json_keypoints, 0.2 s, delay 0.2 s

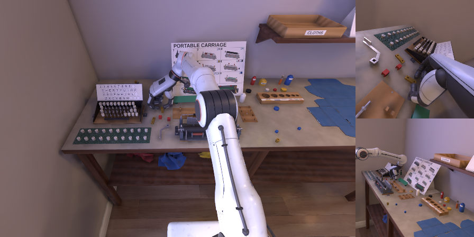R 733 231 -2, 0 1 -100, -15 99 1, 7, tips 25 46 155, 25 87 156, 9 62 106, -14 57 94, -30 56 84. Base. Camera 24 155 628, 71 -2 -71, -2 -100 0
{"arm": {"points": [732.8, 230.2, 117.8, 734.7, 217.6, -2.2, 730.8, 244.2, -2.1], "thumb": [24.6, 46.3, 154.7], "index": [25.0, 87.4, 156.2], "middle": [9.0, 61.6, 105.6], "ring": [-13.9, 57.4, 93.6], "little": [-30.3, 55.6, 84.3]}, "base": [0.0, 0.0, 0.000]}

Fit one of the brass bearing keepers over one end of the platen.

{"arm": {"points": [732.8, 229.5, 115.9, 734.3, 219.9, -4.1, 731.4, 239.7, -4.1], "thumb": [24.6, 50.2, 154.8], "index": [25.8, 80.1, 156.9], "middle": [8.1, 61.8, 105.7], "ring": [-14.0, 57.8, 93.6], "little": [-29.4, 55.6, 83.8]}}
